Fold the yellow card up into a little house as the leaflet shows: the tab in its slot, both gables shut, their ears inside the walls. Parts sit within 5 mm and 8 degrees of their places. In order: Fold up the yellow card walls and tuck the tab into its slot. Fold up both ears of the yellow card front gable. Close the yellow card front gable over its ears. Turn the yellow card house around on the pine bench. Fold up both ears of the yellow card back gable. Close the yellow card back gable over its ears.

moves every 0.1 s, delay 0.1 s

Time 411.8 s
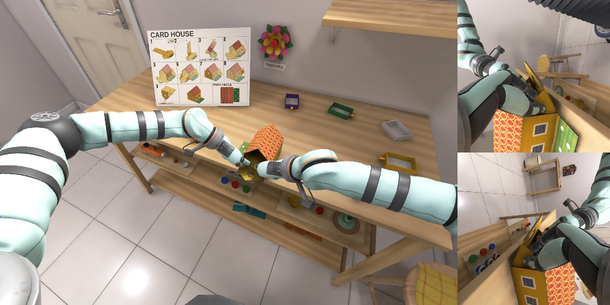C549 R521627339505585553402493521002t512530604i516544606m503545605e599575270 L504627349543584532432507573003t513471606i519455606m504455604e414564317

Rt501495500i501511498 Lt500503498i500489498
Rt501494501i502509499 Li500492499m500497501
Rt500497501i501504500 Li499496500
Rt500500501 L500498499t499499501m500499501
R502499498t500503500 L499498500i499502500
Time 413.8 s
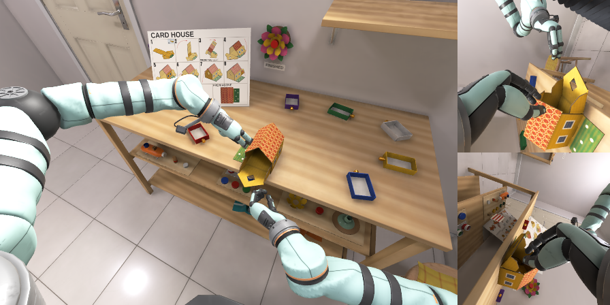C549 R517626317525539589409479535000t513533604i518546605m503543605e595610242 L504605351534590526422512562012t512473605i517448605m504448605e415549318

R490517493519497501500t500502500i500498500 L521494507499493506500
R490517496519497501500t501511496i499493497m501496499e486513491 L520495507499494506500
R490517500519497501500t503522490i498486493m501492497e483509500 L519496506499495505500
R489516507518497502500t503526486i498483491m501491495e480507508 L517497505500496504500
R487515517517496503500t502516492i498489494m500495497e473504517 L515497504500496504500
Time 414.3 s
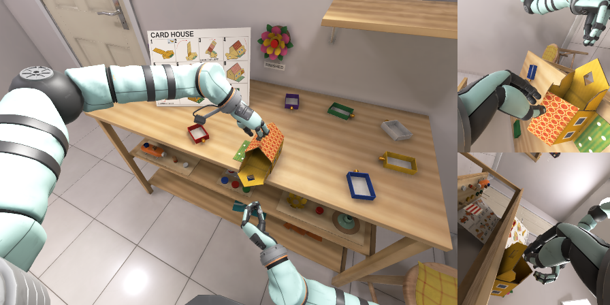C549 R511636316521506598408466521000t512538603i519542605m504540604e586617238 L515603356521594527415504552012t512473605i517448605m504448605e427545322

R486513521514496504500t502506498i498494498m500498499 L512498503500497503500
R488508519510496503500t501497501i501500500m500501501 L510497503500498502500
R492505513506497502500t501498500 L506498501500498502500
R497501506503499501500 L503498499
hold
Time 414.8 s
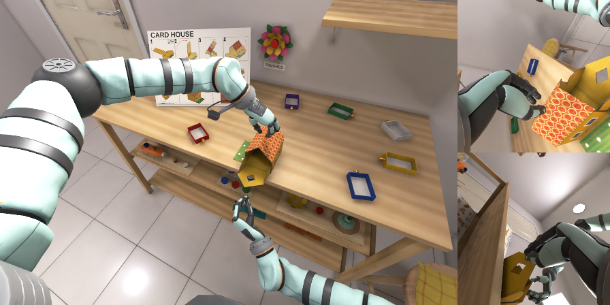C549 R505641325515487598409458508000t512537603i519544605m503541605e574618245 L520603358515595527412500548012t512473605i517448605m504448605e433543323

hold
hold
R502497501 L502505502
R503494503500499500500 L503511505500499500500
R504493504 L503512505500498500500
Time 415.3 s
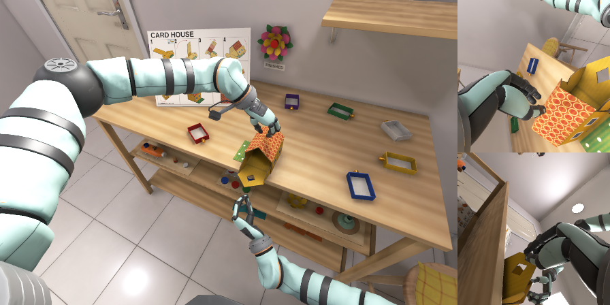C549 R505640325515486598409458508000t512537603i519543605m503541605e574618246 L520604358515595527412500548012t512473605i517448605m504448605e434544323

R503493503500499500500 L503510504
R503493503 L502509501
R504493503500499500500 L501507499
R503486505 L500504498
R502479508499500500500 Lt501500500
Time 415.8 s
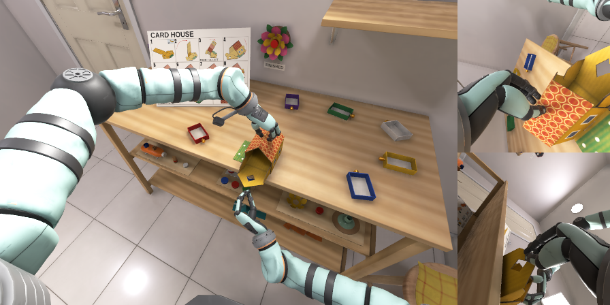C549 R507638328513487598409458506000t512537603i519543605m503541605e577616248 L521610360514595527412500547012t512473605i517448605m504448605e436548324

R503476511497500500500
R504476512497500500500 L500502499500500500500
R505476514497500501500 Li501501500
R506478516496500501500i499498500 Lt502499500
R507481518496500501500
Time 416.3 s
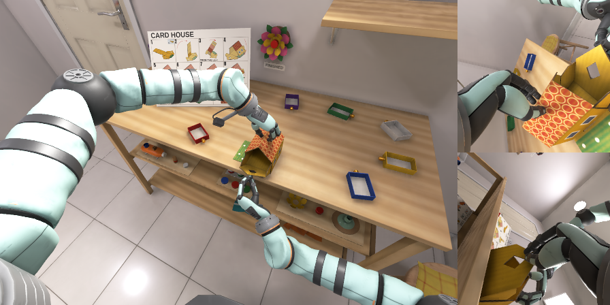C549 R509625335513492599410458508000t512537603i519543605m504539604e583611252 L521610360515595527411500546013t511474605i518448605m504448605e436548324

R509483520497500500500 Lt503499500
R511486522497500500500 Lt503498499
R511490521497500501500e505487514
R510493518497500501500
R508496513498500500500 Lt503498500
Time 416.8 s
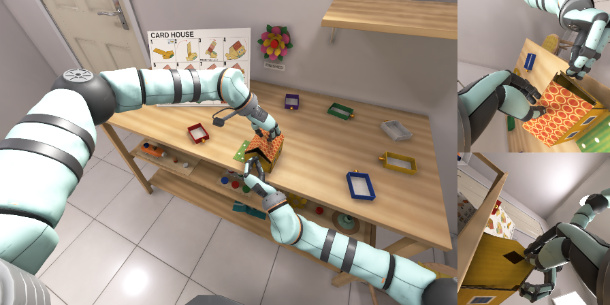C549 R513619345513498599410458511000t512536603i518543606m504539604e586605257 L521610361515595528411500546013t512474604i518448605m504448605e436548324

R504497507
Lt503497500i500502500
Lt504497500
hold
R499499498 L500500499i499502499
R495499491 L500493499t504497499
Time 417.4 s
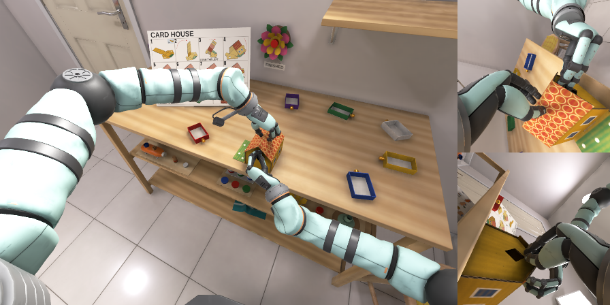C549 R515618349513500599410458512000t512536603i518543606m503540604e586604259 L521610360515595528411500546013t512474605i518448606m504448605e436548324

R491498481t501500500i500499499m500501500 L499484498t504499499i499499499m500498500
R489496471t500489503i501510502m499511503 L496473497t501506500i500492500m500492500
R489494464t500471503i501529502m499528504 L492467497t498514501i500486501m500487500
R497488460t500456500i501541500m500544501 L485466496t497519501i500482501m500486500
R507483459t500462498i499533498m501535499e521501479 L477468495t498520500i500481500m500484500
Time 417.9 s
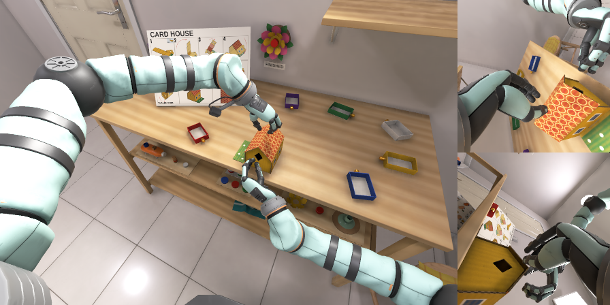C549 R511617337513500599410458512013t512527605i519553608m503551608e587608252 L519600360515595528411500547023t515477604i517442605m504442605e433542323

R511481462i498522495e523497481 L473474496t498520500i500481500m500481500
R513482468i498509497m500511497e521496483 L473480497t499519499i500485500m500480500
R512484475t500497499m500506498 L476486498t500518496i500483496m500480497
R511487482 L481491499t500517494i500483493m500481494
R507492490 L490496498t502518490i500483490m500483491
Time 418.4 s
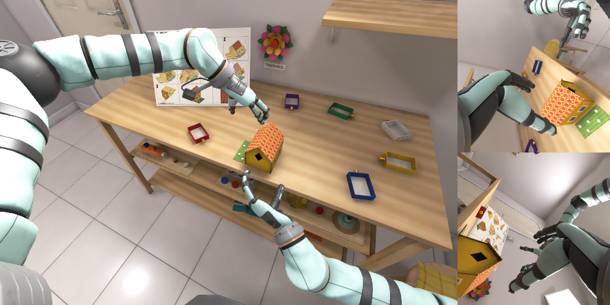C549 R516608319513501599410458512081t512489603i518589604m503588606e599607242 L506588359515595528411500546080t513507604i517414605m503414605e421535319

L497498499t497518488i500481487m500482488
R500498499 Lt499514489i500486489
Lt500508493i500490492m500491494
hold
hold
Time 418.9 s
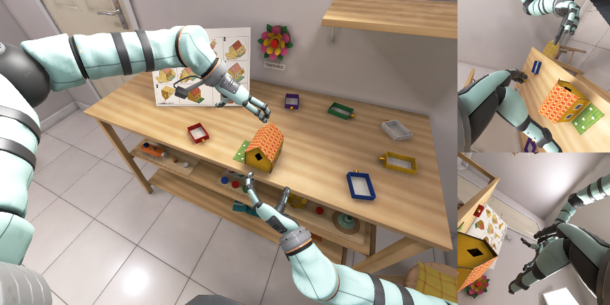C549 R518607316513500599410458512081t512489603i518589604m503590605e601607240 L503587359515595527412500547081t512530590i517392591m503391592e419535318

hold
hold
hold
hold
hold
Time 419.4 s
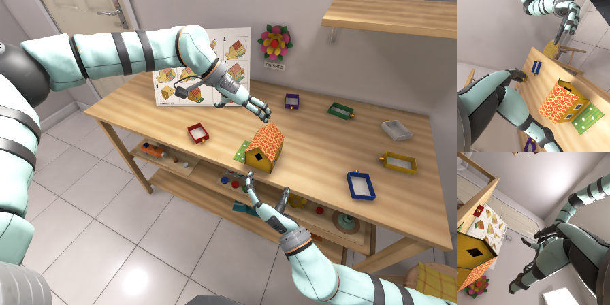C549 R518607316513500599410458512081t512489603i518589604m503590605e601607240 L503587359515595527412500547081t513531589i517390590m503389591e419535318

hold
hold
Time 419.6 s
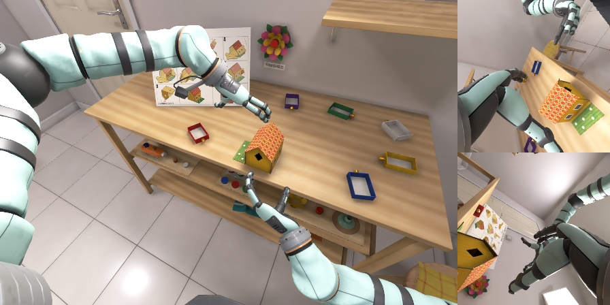C549 R518607316513500599410458512081t512489603i518589604m503590605e601607240 L503587359515595527412500547081t513531589i517390590m503389591e419535318

hold
hold
hold
hold
hold
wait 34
done
